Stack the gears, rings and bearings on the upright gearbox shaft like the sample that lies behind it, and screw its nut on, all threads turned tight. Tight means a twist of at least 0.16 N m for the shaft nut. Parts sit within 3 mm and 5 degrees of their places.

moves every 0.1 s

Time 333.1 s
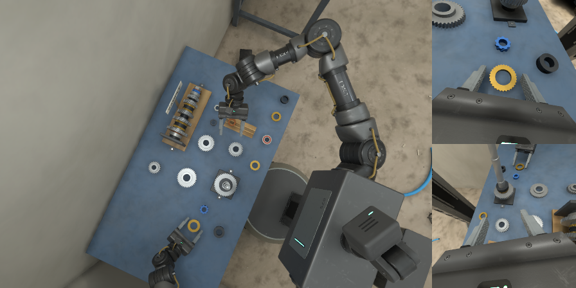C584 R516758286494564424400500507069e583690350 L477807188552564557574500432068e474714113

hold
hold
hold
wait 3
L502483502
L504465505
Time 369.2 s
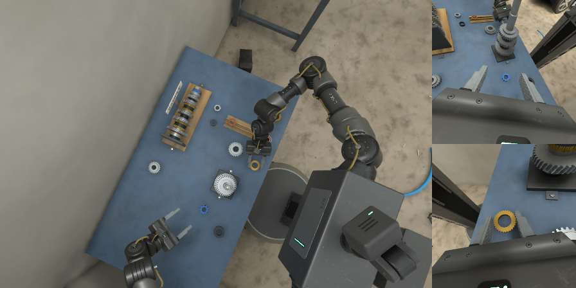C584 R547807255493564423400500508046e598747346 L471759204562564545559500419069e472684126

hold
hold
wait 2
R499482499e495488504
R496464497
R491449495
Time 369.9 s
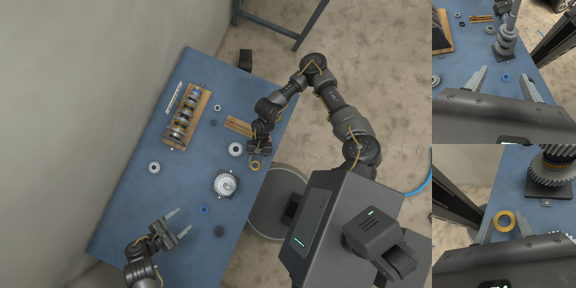C584 R546798254493564424400500509046e597743347 L471758204562564545559500419069e472684127

R488446492
R485443490
R484445489
R483445489500499500500
R483445489
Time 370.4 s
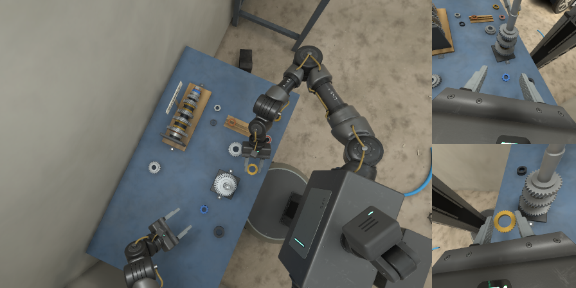C584 R538770249494564424400500508046e586731348 L471759204562564545559500419069e472684127

R483445489
R482445488
R482445489e474466494
R482445489e476463493
R482446488
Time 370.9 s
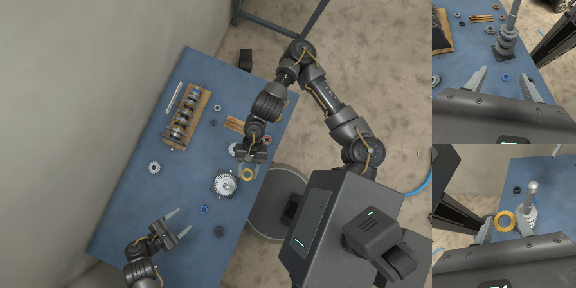C584 R530743244494565424400500508046e572714346 L471758204562564545559500419069e472684127

R480449486
R471463482
R463481478
R464502478
R471514482
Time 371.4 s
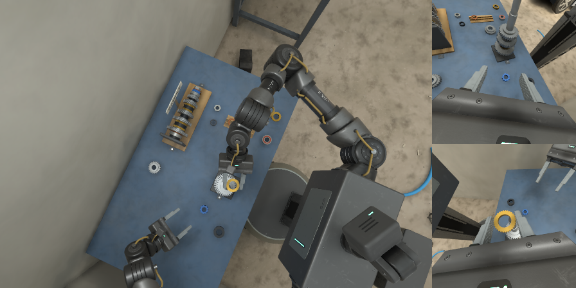C584 R514732234495564424400500507046e556704336 L470759204562564545559500419069e472684127

R484514490
hold
hold
hold
hold
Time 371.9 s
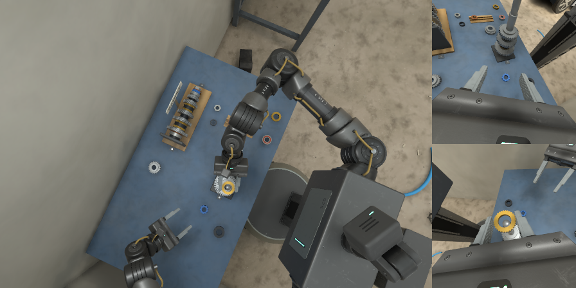C584 R512734233494564424400500508046e553706333 L471758204562564545559500419069e472684127

R500510500
R500520500
R501532500
R500538501
R500539501
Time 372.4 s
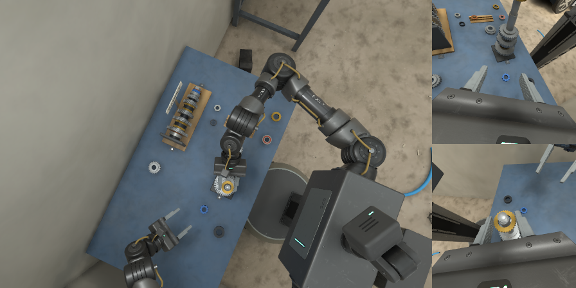C584 R512748233494564424400500508046e554713333 L471758204562564545559500419069e472684127

R500534500
R500524500
R501516500
R500514500
R500518500
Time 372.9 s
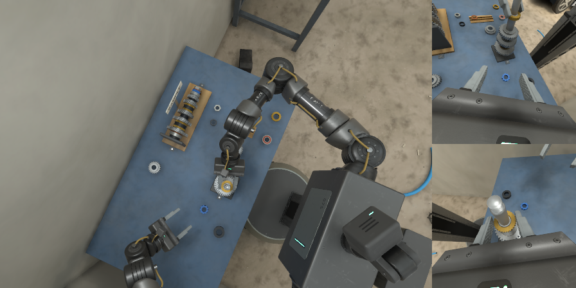C584 R512759233494564424400500508046e555721333 L471758204562564545559500419069e472684127

R500520500
R500521500
R501521500
R501518500
R500511500
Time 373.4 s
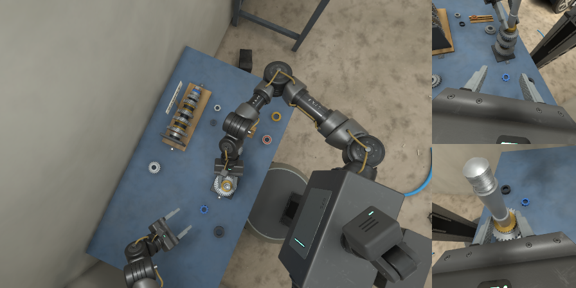C584 R512768233494564424400500508046e557728332 L471759204562564545559500419069e472684127

R500504500
hold
hold
R500500500500500500513
hold
hold
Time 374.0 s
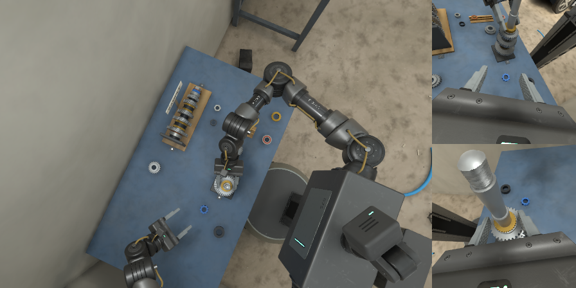C584 R512769233494564424400500508059e557728332 L471759204562564545559500419069e472684127

hold
R501498508 L505505497
R502495521 L515516490
R503492536 L525526484500499500497
R504490545e525482524 L531532480500498500500
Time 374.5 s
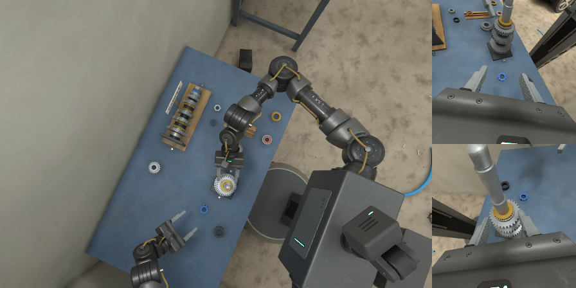C584 R512767240494564424400500508059e561726336 L476764201562564545559500419069e473687122

R504489549 L533535479500497500500e505525469
R504489550 L533536478e505527469
R504490550 L533536478500498500500
R504491551 L534536478500498500500e508529472
R504491550 L533535478500498500500e509528474
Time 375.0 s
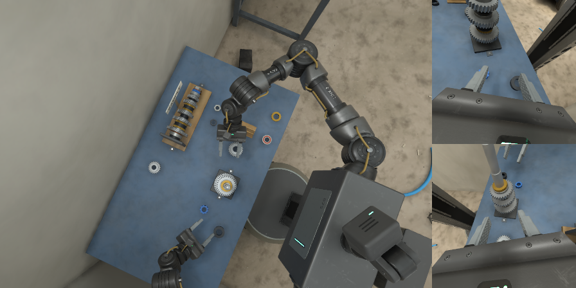C584 R515762267494564424400500508059e575718347 L494784189560564548562500422066e476700108

R504491550 L533536477500498500500
R504492545 L531533480500498500500
R503493538 L526527483e509521484
R502496526 L518519488500499500500e508518487
R501498512 L508509494e505509493
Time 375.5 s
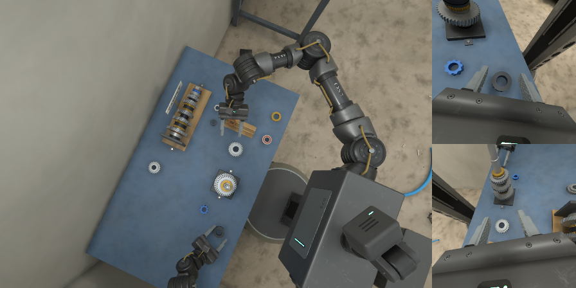C584 R516758286494564423400500508059e583712351 L506797181559564549564500424066e481711099

Le501504498
hold
hold
hold
hold
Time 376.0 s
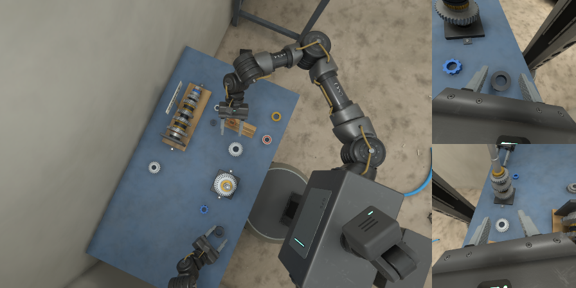C584 R516758286494564424400500508059e583711351 L506797181559564549564500424066e481712098

L500510500
L499519500
L499523500
L499520500
L500513500
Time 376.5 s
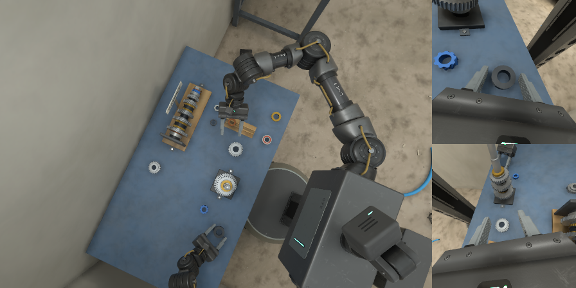C584 R516758286494564424400500508059e583711351 L506805181559564549564500423066e480716101

hold
hold
L500499500500500500468
hold
L500500500
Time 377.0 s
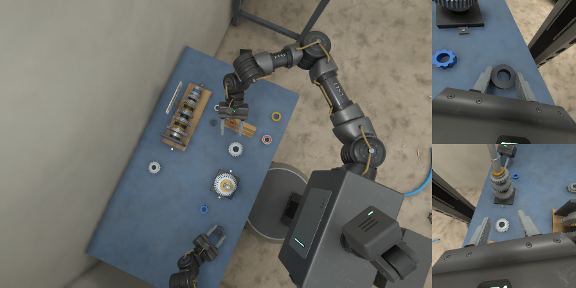C584 R516758286494564424400500508059e583711351 L506806181559564549564500423049e480717101

hold
hold
hold
L501484502
L501467505
L501453511
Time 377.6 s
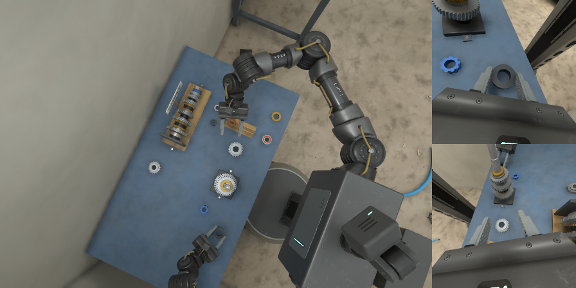C584 R516758286494564424400500508059e583711351 L506798182559564549565500424049e480714099

L503448516500501500500e498472499
L503448520500502500500
L503449523
L503450524
L503449524500501500500
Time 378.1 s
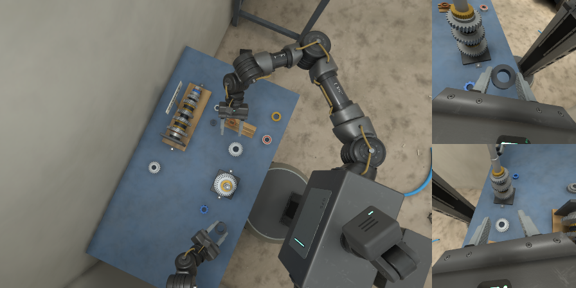C584 R516758286494564424400500508059e583711351 L507773193559565548563500422049e479702101

L504449523500502500500
L504449524
L503450524501502499500e497474516
L503450524
L504450524
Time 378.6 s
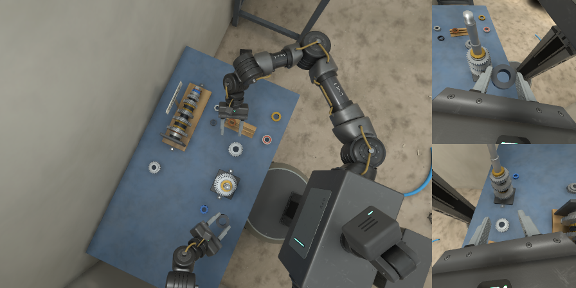C584 R516758286494564424400500508059e583711351 L509748204561564546561500421049e477689107

L504450526500501500500
L505456531500502500500
L505464539
L506481547e491487545
L506496550501501500500e490494550
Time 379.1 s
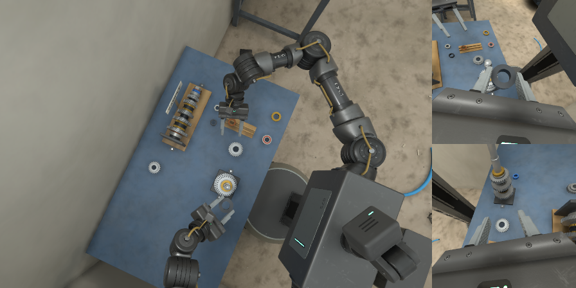C584 R516758286494564424400500508059e583711351 L512731223562565545559499419049e474679123

L506506545501501500500e491501545
L505509535e495504538
L503506520
L501502507
L500500500
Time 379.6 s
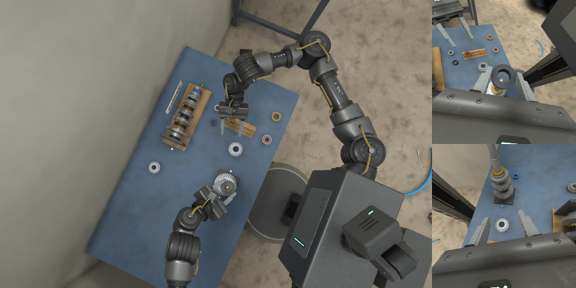C584 R516758286494564424400500508059e583711351 L513734235562564545558500419049e472680138

hold
hold
L500509500
L500520499
L500534499
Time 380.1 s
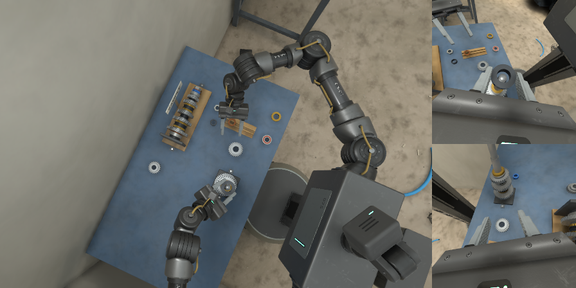C584 R516758286494564424400500508059e583711351 L513739235562564545558500419049e471682138

L499541499
L500540500
L500532500
L500523500
L500516500
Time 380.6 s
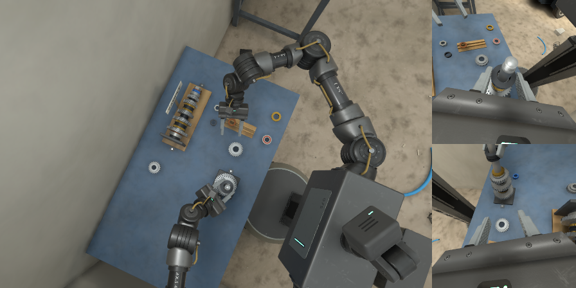C584 R516758286494564424400500508059e583711351 L513755235562564545558500419049e469692141

L500517500
L500522500
L500524500
L500522499
L500513499
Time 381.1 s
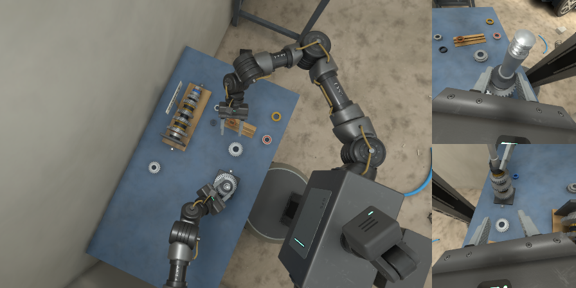C584 R516758286494564424400500508059e583711351 L513766235562564545558500419049e469698142

L500505500
hold
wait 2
L500500500500500500513
hold
hold
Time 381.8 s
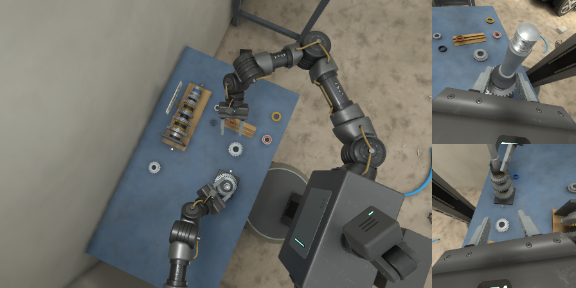C584 R516758286494564424400500508059e583711351 L513766235562564545559500419059e469699143

hold
hold
hold
R507505504500501500500 L494498495
R520514510500504500500 L484495488e501490488
R534523516500506500504 L475493482
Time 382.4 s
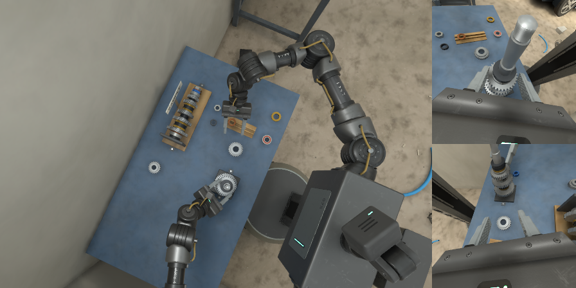C584 R521762288492564424401500511059e587713353 L509765232562564545559500419062e469698140

R542527519500508500500 L472492479
R545529521500509500500 L471492478
R545530522500509500500 L470492478
R544530522500509500500 L466493475
R545531522500509500500 L460493471
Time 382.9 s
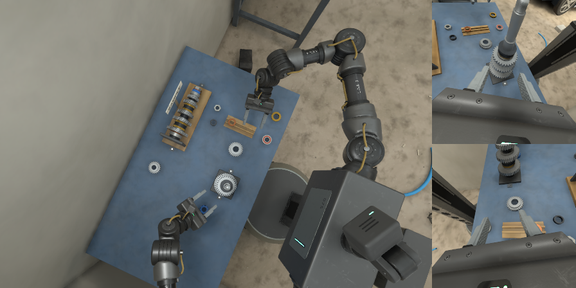C584 R543777299480564426403500526063e616717357 L493761221562564545559500419062e470693130

R545531521500509500500 L456493468
R545530521500509500500 L454494466
R544530522500509500500 L456496468
R545530522500509500500 L461496472
R542528520500508500500 L473497481
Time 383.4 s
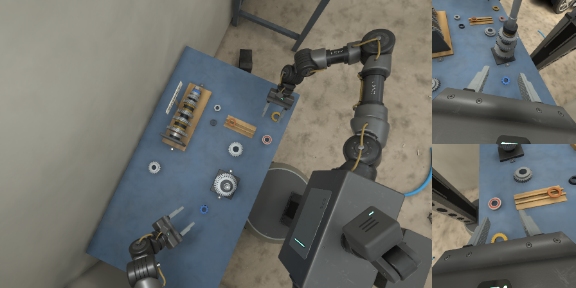C584 R563790309470564430408500539063e641714354 L474759206562564545559500419062e472688125

R536524517500507500500 L487499491
R524517512500505500500
R511508506
R503502502
hold
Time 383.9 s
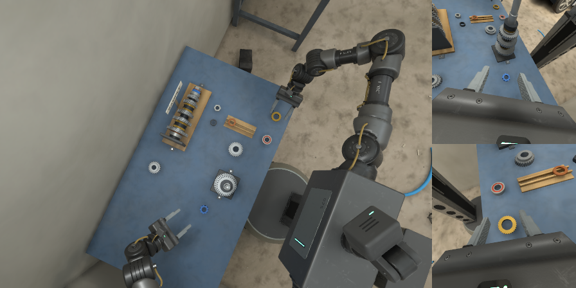C584 R574798314465564432411500546063e648711352 L471758204562564545559500419062e472687126

hold
hold
hold
R499510499
R499520499
R500524499
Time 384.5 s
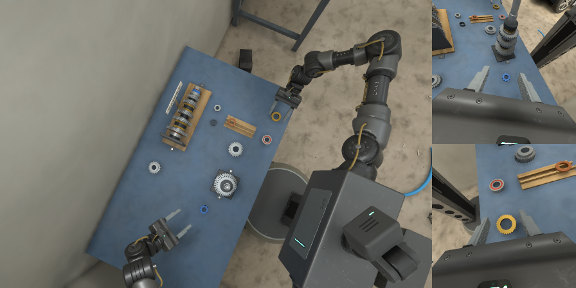C584 R573802314465564432411500546063e646713353 L471759204562564545559500419062e472687126

R500521500
R500512500
hold
R500500500
R500500500500500500468
hold
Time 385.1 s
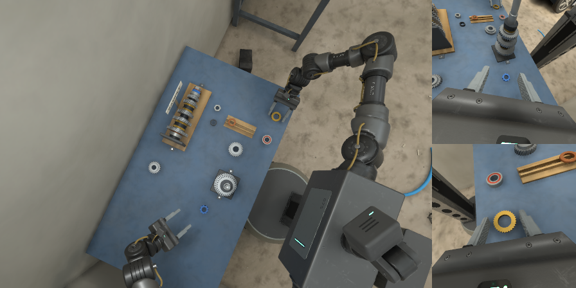C584 R573807314465564432411500546063e644716353 L471759204562564545559500419062e472687126

hold
hold
hold
hold
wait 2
R497483496
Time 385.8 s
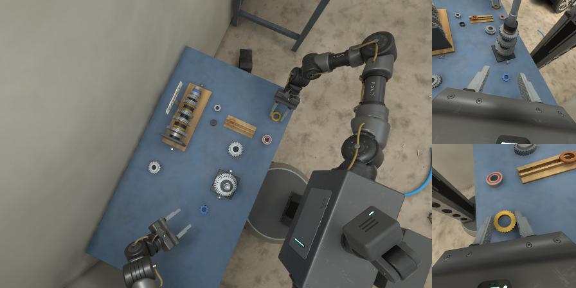C584 R573806314465564432411500546047e644716353 L471759204562564545559500419062e472687126

R493466491500499500500
R487455481500497500500
R481455473500495500500
R475457467500494500500
R473460466500494500500
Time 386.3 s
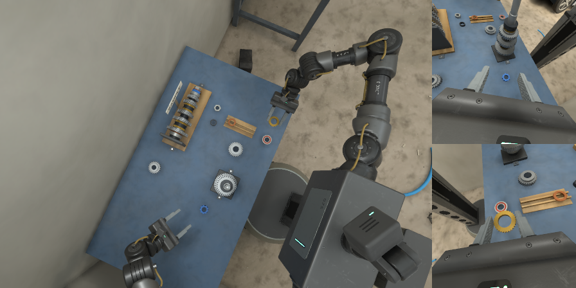C584 R565785302469565430408500540047e645711353 L471759204562564545559500419062e472687126

R473461465499494500500
R474461464499494500500
R474461463500494500500e465502507
R473462464500494500500
R473462465500495500500
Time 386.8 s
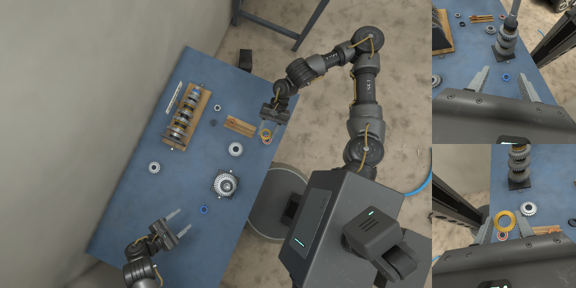C584 R551766285477565427405500531047e629713357 L471759204562564545559500419062e472687126

R473461464499494500500
R473461464499494500500
R473461464499494500500
R473461464500495500500
R473461464500495500500
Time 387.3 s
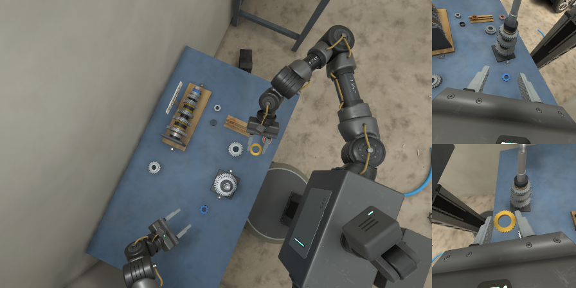C584 R538747267484565425402500521047e603711356 L470759204562564545559500419062e472687126

R473461464500494501500
R474463464500494501500
R471468462500495500500e444479480
R469476459499495500500
R467488456499495500500
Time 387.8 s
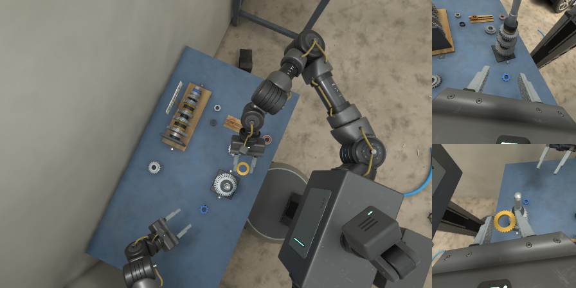C584 R523732247491564424401500512047e574703347 L471759204562564545559500419062e472687126

R467498456500496501500
R470507461500497501500
R476509469
R486507483
R495503495500500500500
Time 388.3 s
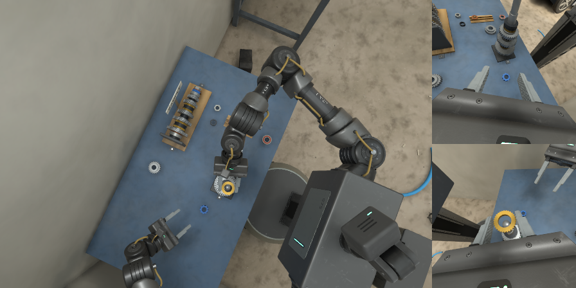C584 R512734232494564424400500508047e554703334 L470759204562564545559500419062e472687126

hold
R501500501
hold
R500506500
R500516500
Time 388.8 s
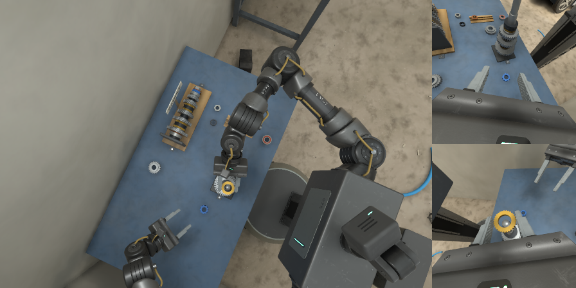C584 R512736232494565424400500508047e554703334 L470759204562564545559500419062e472687126

R501530501
R501542501
R500544500
R500536500
R500526500
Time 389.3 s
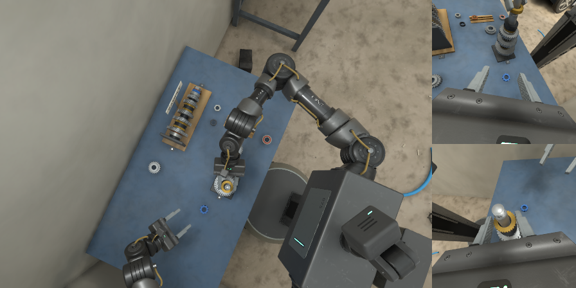C584 R512754233494564424400500508047e555715334 L470759204562564545559500419062e472687126

R501519500
R501517500
R500518500
R500516500
R500509500
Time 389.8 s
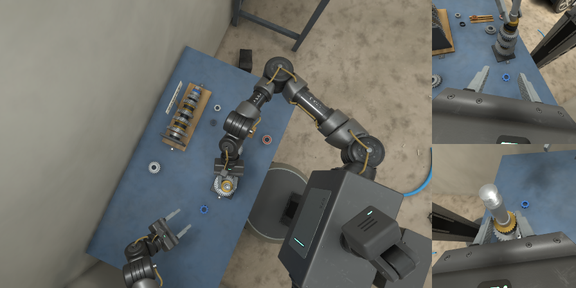C584 R512763232494564424400500507047e556721333 L470759204562564545559500419062e472687126

hold
hold
R501500500500500500513
hold
hold
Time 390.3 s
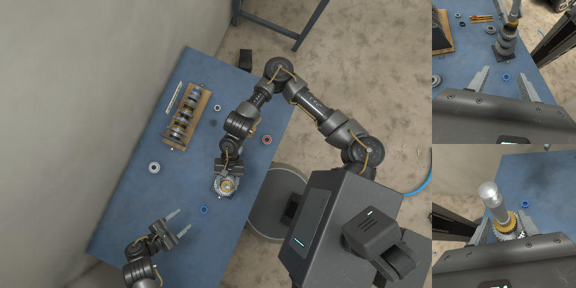C584 R512763233494564424400500508060e556722333 L470759204562564545559500419062e472687126

R500500500
R501497509
R502493524e515489514
R505495539500500500526
R509506548
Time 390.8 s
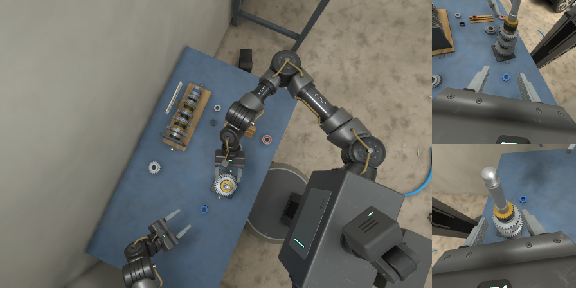C584 R513761243494564424400500508081e561719338 L470759204562564545559500419062e472687126

R512522547
R513534540
R513542534
R513545531
R514545531500501500500
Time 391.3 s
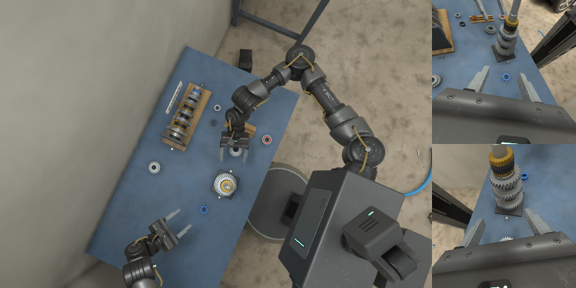C584 R520780262494564424400500508086e576725346 L470759204562564545559500419062e472687126

R514546532
R513542530
R511536525
R507524516
R503512508
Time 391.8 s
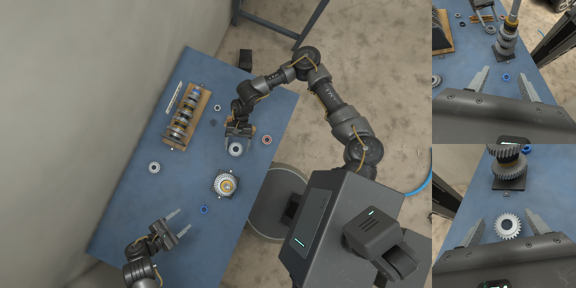C584 R525797274494564423400500508086e585731348 L470759204562564545559500419062e472687126

hold
R500500500
hold
R500501500
R499510499
R499519499
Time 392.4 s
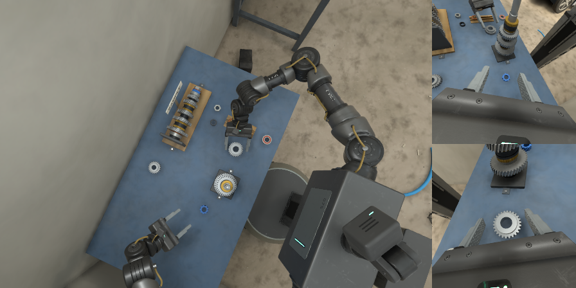C584 R525800274494564424400500508086e585732348 L471758204562564545559500419062e472687126

R500523499
R500520500
R500512500
R500504500
hold
R500500500500500500468
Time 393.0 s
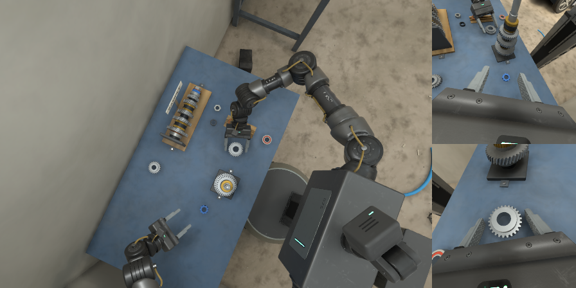C584 R525806274494564424400500508086e584736346 L470759204562564545559500419062e472687126

R500500500
hold
hold
hold
hold
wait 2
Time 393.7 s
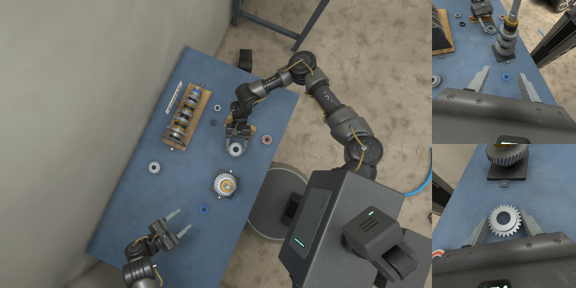C584 R525806274494564424400500508067e584736346 L470759204562564545559500419062e472687126

R500482498
R499463495
R496447491
R496442486e496473507
R495441483
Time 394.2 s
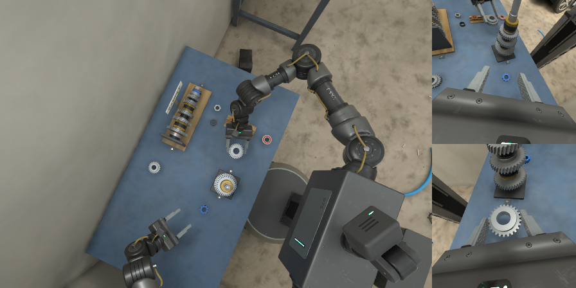C584 R523786270493565424400500509067e584728349 L471759204562564545559500419062e472687126

R494441482
R494442481
R494442481
R494443481
R494443481
